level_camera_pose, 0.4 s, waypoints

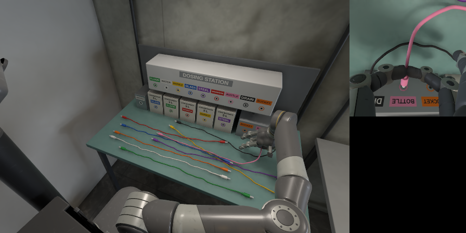R 440 746 620, 7 94 34, -94 -5 33, 0, tips 0 -14 159, 30 95 176, 0 6 161, -30 94 176. Base. Camera 1648, -1 65 76, 100 2 0
R610687405507594534406495533000t500500500i500500500m500500500r500500500 B500500500

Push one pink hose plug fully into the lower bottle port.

R613692412506594534405495532000t500512492i500496502m500480487r500496502
